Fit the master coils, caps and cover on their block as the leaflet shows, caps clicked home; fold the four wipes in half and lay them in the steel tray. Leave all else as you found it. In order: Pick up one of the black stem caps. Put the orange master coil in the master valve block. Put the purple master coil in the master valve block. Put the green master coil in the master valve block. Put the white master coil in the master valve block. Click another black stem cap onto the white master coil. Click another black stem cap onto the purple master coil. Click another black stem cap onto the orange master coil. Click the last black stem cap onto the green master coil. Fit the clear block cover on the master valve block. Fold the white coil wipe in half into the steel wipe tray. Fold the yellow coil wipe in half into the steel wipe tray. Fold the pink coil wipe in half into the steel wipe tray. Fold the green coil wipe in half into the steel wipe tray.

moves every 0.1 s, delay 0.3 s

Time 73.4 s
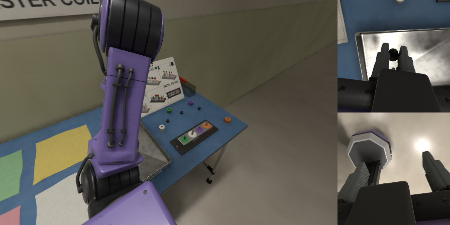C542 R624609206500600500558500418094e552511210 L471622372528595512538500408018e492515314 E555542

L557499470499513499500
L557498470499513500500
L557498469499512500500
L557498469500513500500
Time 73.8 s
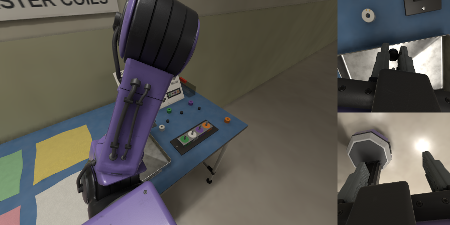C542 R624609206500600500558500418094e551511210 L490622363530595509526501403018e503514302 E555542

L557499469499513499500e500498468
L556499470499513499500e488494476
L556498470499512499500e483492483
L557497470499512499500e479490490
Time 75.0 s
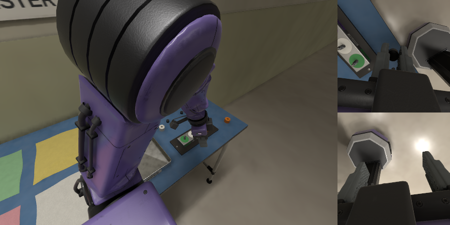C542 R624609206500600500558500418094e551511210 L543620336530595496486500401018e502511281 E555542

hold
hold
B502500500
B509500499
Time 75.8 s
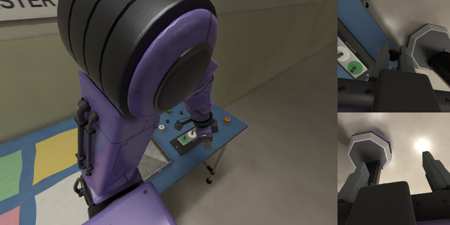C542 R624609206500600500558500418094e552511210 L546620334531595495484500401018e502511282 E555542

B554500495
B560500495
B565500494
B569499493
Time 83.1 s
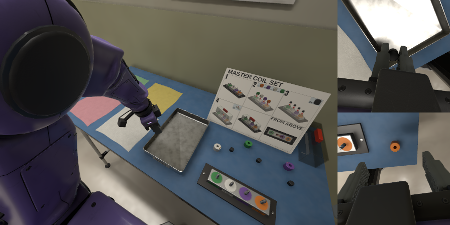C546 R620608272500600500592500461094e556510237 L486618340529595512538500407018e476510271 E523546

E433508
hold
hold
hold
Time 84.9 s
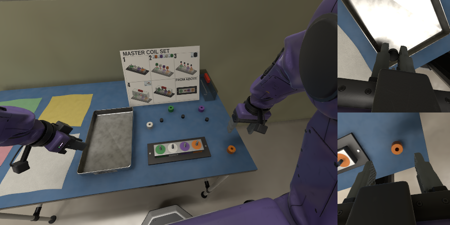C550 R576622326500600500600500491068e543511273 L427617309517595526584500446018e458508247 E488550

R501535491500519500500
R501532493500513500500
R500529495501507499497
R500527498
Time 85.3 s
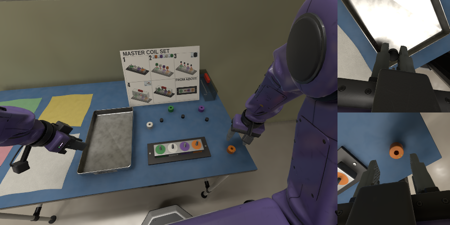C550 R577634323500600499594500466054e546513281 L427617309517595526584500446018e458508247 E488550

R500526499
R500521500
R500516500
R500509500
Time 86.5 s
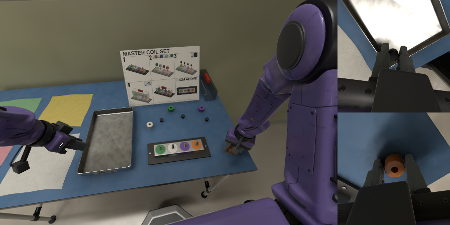C550 R577651321500600500589500455031e555519295 L427617309517595526584500446018e458509247 E488550

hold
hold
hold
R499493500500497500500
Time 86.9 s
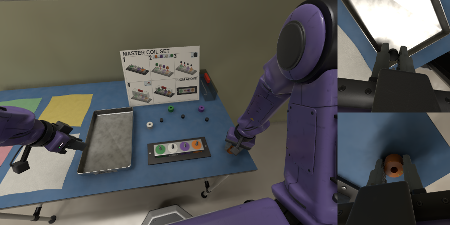C550 R577651321500600500589500455031e555519295 L427617309517595526584500446018e458508247 E488550

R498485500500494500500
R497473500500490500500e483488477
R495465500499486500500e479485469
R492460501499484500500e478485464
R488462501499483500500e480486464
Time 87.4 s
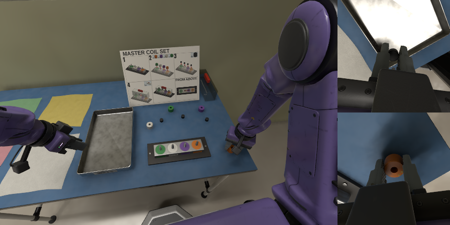C550 R577648321500600500591500459031e554518293 L427617309517595526584500446018e458508247 E488550

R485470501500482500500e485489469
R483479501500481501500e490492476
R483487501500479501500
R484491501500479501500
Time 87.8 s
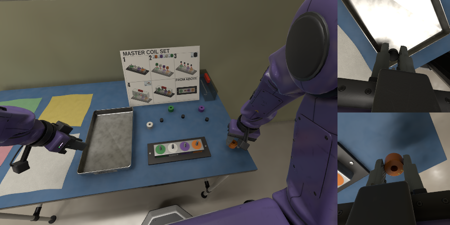C550 R574636321500600500597500476032e547513282 L427617309517595526584500446018e458509247 E488550

R484494502500479500500
R483495501500479500500
R482496501500479500500
R481497501500478500500
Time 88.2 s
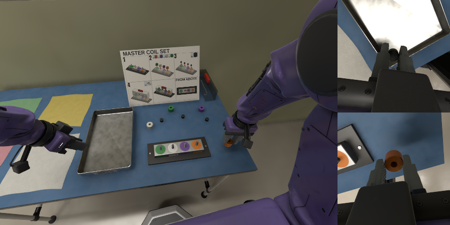C550 R568631321500600500600500499031e544511275 L427617309517595526584500446018e458508247 E488550

R480499501500479500500
R479499502500479500500
R479500502500479501500
R478500502500479501500e509497499
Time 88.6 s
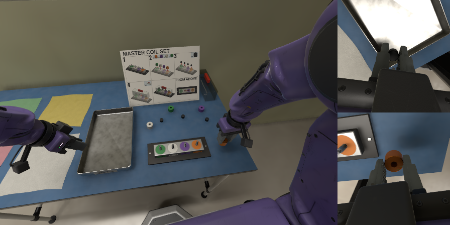C550 R562630322500600500597500524031e544510272 L427617309517595526584500446018e458508247 E488550

R478500502500478501500e510497500
R478499502500479500500e507498500
R479499502500479500500e503499500
R479500501500479500500
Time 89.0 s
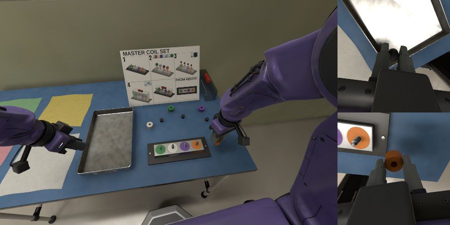C550 R555630322500600500588500547031e545510271 L427617309517595526584500446018e458508247 E488550

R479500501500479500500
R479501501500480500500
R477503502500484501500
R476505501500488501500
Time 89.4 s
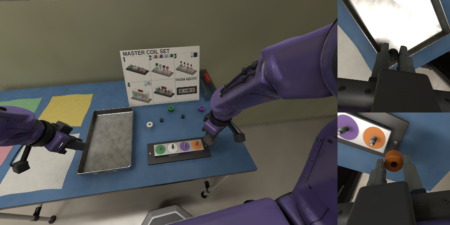C550 R548630323500600500574500567031e547509271 L427617309517595526584500446018e458508247 E488550

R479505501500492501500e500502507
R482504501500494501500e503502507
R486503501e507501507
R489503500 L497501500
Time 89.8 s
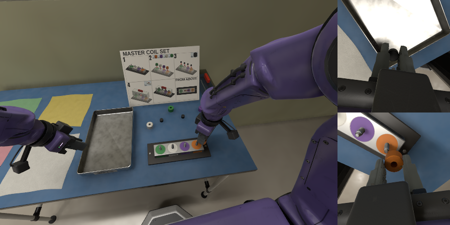C550 R541631323501600500561500579032e546510272 L427617309517595526584500446018e458508247 E488550

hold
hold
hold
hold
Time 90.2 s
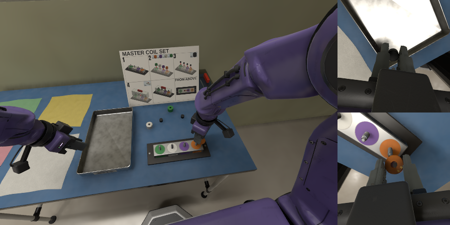C550 R538631324502600501557498582031e545510273 L427617309517595526584500446018e458509247 E488550

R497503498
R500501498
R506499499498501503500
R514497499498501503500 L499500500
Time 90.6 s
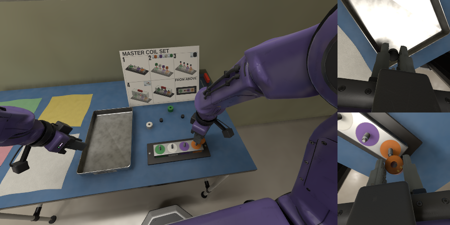C550 R538631324501600501557498582031e545510272 L427617309517595526584500446018e457509247 E488550

R526497501
R538497501
R545500501
R546502500 L501500500
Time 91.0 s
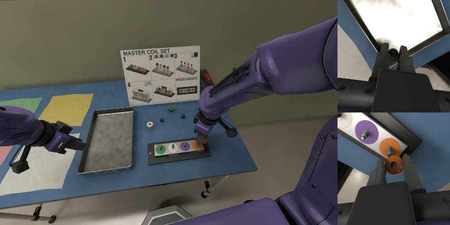C550 R541630324499600499558502582031e550509273 L427617309517595526584500446018e459508247 E488550

R543506500
R538510500
R530516500
R523521500
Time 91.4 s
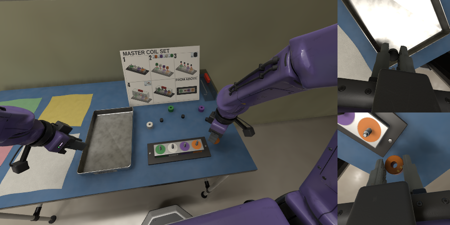C550 R555630325498600499558502582031e557508275 L427617309517595526584500446018e458508247 E488550

R514527500
R508530500
R503528500
R502521499
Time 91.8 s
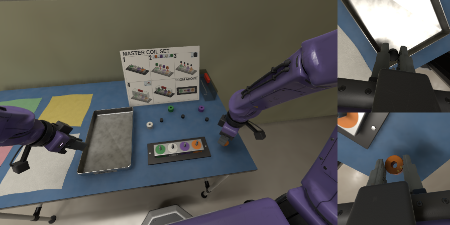C550 R565636325498600499558502581031e563510279 L427617309517595526584500446018e458508247 E488550

R501512499
R500505499
hold
hold
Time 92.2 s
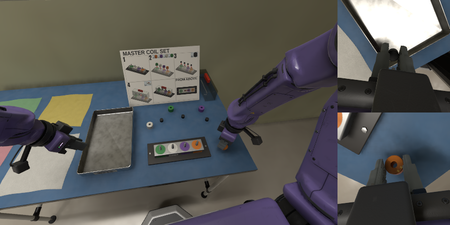C550 R566645324498600499558502582031e565514288 L427617309517595526584500446018e458508247 E488550

hold
R500501500
hold
R500502500501500499500
R500502501
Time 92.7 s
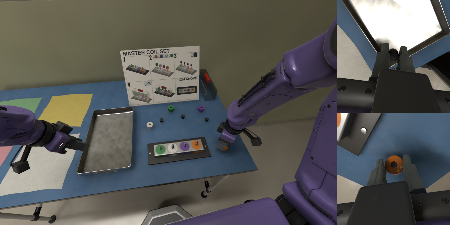C550 R566645324498600499558502581031e565515289 L427617309517595526584500446018e458508247 E488550

hold
R500501500501500499510
hold
hold
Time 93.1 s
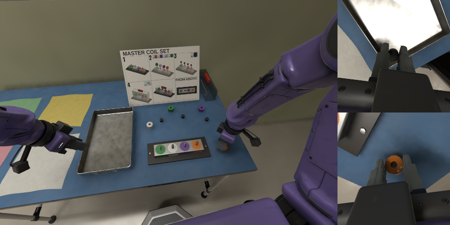C550 R566646325499600500558501581031e564515289 L427617309517595526584500446018e458508247 E488550

hold
hold
R500500500500500500490
hold
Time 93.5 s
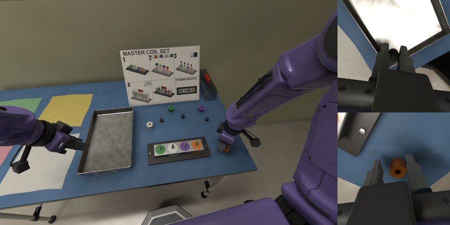C550 R566646325500600500558500581041e564515290 L427617309517595526584500446018e458508247 E488550

hold
R500500500500500500514
hold
hold
hold
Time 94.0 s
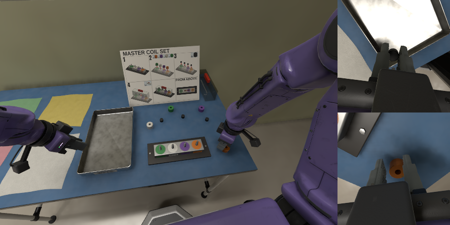C550 R566646324500600500558500581031e564515289 L427617309517595526584500446018e458508247 E488550

R500499500500500500506
hold
hold
R500500500
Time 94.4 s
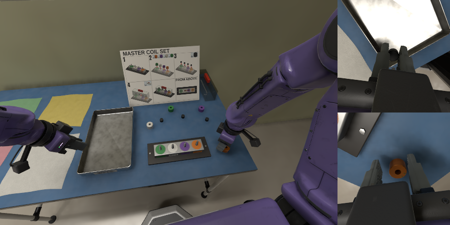C550 R566646325500600500558500581045e564515290 L427617309517595526584500446018e458508247 E488550

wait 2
R503501499
R506503497
R511506494
R513508493500500500496
R512511494
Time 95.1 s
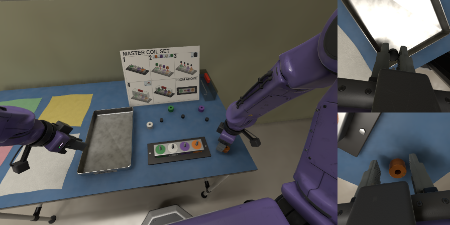C550 R566646325500600500558500581051e564515289 L427617309517595526584500446018e458508247 E488550

R508512496500500500496
R504512498
R501509500
hold
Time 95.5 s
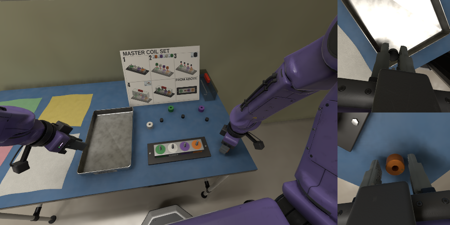C550 R570649323500600500558500581047e567516291 L427617309517595526584500446018e458508247 E488550

R500502500
hold
hold
R500500500500500500460
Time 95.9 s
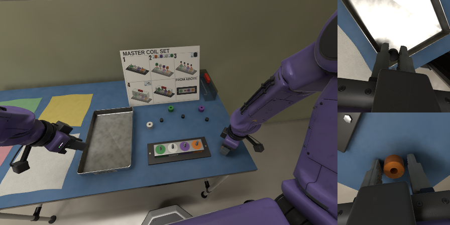C550 R571652322500600500558500581045e568518294 L427617309517595526584500446018e458508247 E488550

R500500500500500500460
R500500500500500500460
R500500500500500500490
R500500500500500500490
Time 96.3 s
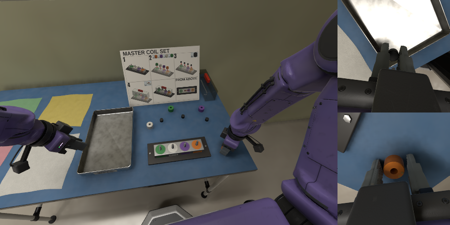C550 R571652322500600500558500581032e568518294 L427617309517595526584500446018e458508247 E488550

R500500500500500500490
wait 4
R500496500
R500490500
R500482500
R500476500
R498473499
R496472499e491485475
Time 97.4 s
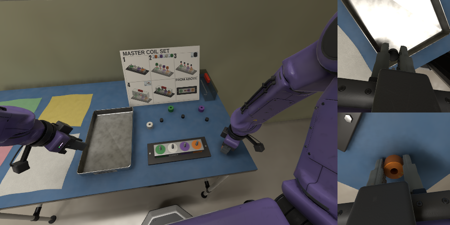C550 R571650322500600500558500581031e568517293 L427617309517595526584500446018e458508247 E488550

R493474500499501500500e488487476
R489476501500502500500
R484479501500504500500
R480480501500506500500
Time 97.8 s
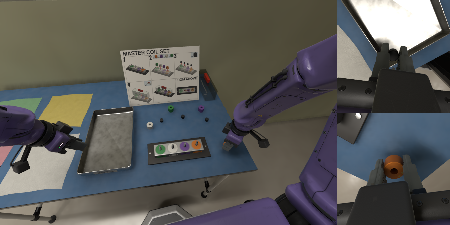C550 R570642322500600500558500581031e566512285 L427617309517595526584500446018e458509247 E488550

R477482501499508500500
R474483502499508500500
R472485502500508501500
R471485502500508501500
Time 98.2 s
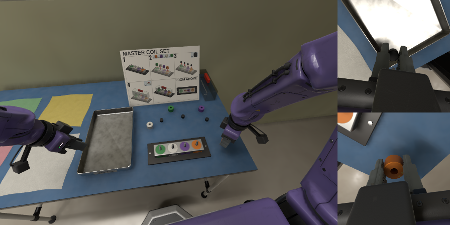C550 R565634323500600500562500578031e561509278 L427617309517595526584500446018e458508247 E488550

R476488502500507501500
R481490501500505500500
R489494501500503500500
hold
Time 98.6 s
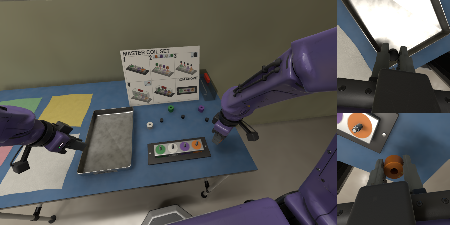C550 R556629323500600500569500572031e555508272 L427617309517595526584500446018e458508247 E488550

hold
R500500500
hold
hold
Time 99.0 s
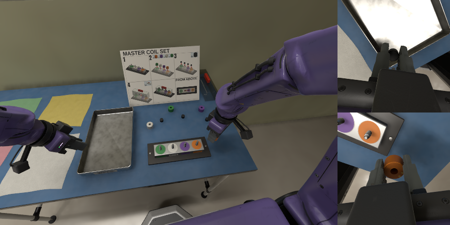C550 R552627323500600500572500570031e552507270 L427617309517595526584500446018e458508247 E488550

R496501500
R491501500
R483502500
R476502500
R472503500
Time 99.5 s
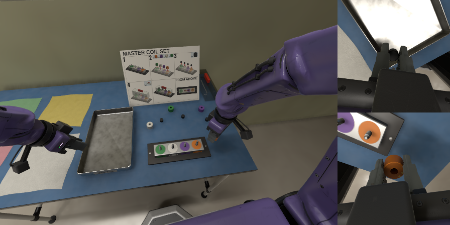C550 R552627323500600500572500570031e552507270 L427617309517595526584500446018e458508247 E488550

R472503501
R475505500
R480507500
R487509500e498503509
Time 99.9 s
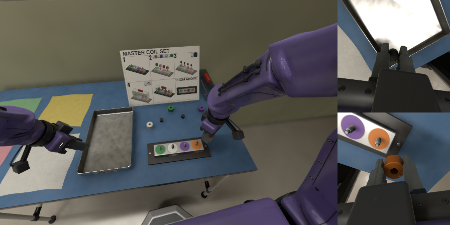C550 R545628323500600500572500569031e548508270 L427617309517595526584500446018e458508247 E488550

R493511500e502503512
R497510500
R499508500 L500500500
hold
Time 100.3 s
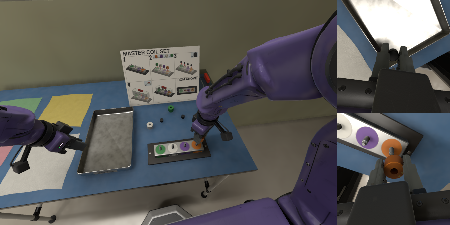C550 R538630324500600500572500569031e545510271 L427617309517595526584500446018e458508247 E488550

R500502500
hold
hold
hold
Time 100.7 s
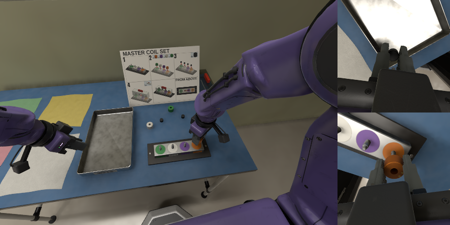C550 R537633324500600500572500570031e546511275 L427617309517595526584500446018e458508247 E488550

R500501500
R500502500
R500505500
R500507500
R500508499
R500508500
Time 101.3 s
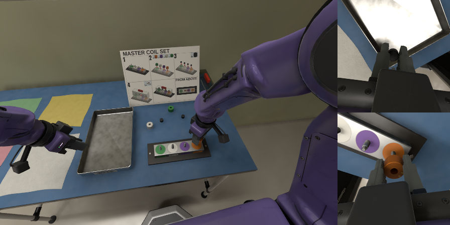C550 R537634324500600500572500570031e546511275 L427617309517595526584500446018e458508247 E488550

R500508500
R500509500
R500510499
R500510500
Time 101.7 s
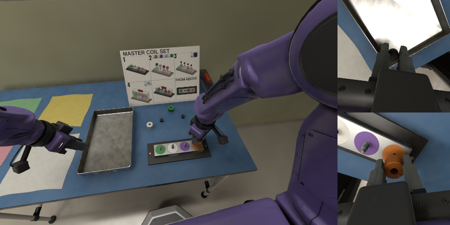C550 R537636324500600500572500569031e545512277 L427617309517595526584500446018e458508247 E488550

R500510500
R500510500
R500509500
R500507500
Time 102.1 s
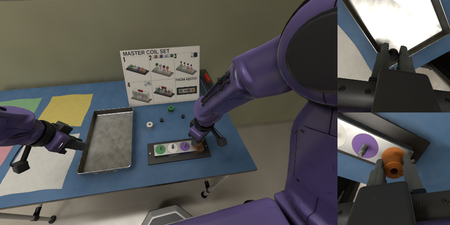C550 R537639324500600500572500570031e545513280 L427617309517595526584500446018e458508247 E488550

R500504500
hold
hold
R500500500500500500510
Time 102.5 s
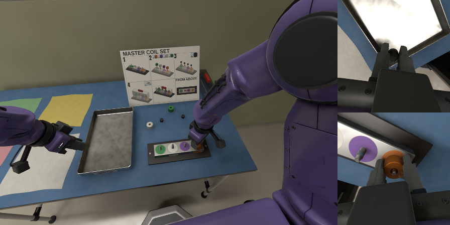C550 R537643324500600500572500570031e544515283 L427617309517595526584500446018e458508247 E488550

hold
hold
hold
hold
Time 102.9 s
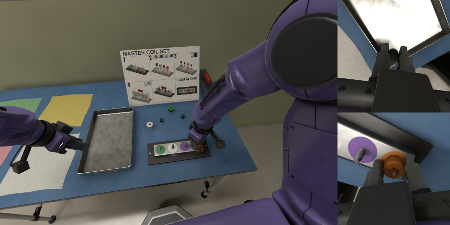C550 R537643324500600500572500570041e544515283 L427617309517595526584500446018e458508247 E488550

hold
R500496500
R500491500
R500483500
R500477500
R501472503
R503471509
R506473519500499500500
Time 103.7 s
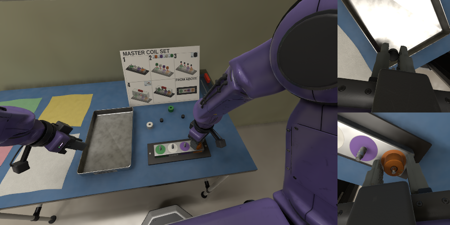C550 R537641324500600500572500570041e545514281 L427617309517595526584500446018e458508247 E488550

R508478529500497500503
R510487540500491500500
R512496548500485500504
R514504553500481500500e513517540
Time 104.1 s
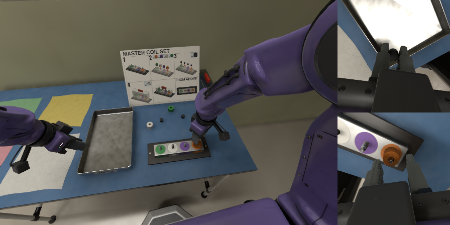C550 R538631326500600500572500570041e547510275 L427617309517595526584500446018e458508247 E488550

R516509556500479500500e514521543
R516510557500478500500
R516511557500478500504
R515510558501479500500
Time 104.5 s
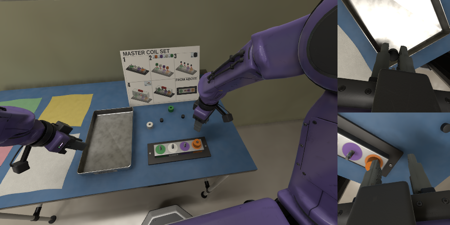C550 R541628341500600500561500579047e551513283 L427617309517595526584500446018e458508247 E488550

R515511558501479500500
R515511556501479500500
R514513553501479500503
R512518544501483500500
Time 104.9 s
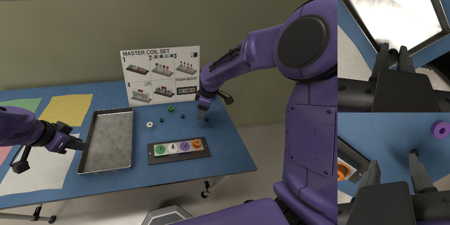C550 R547632360499600499540501592051e557522298 L427617309517595526584500446018e458508247 E488550

R509523534502487500500
R504530521
R501534510501497500497
R499533503501499500500
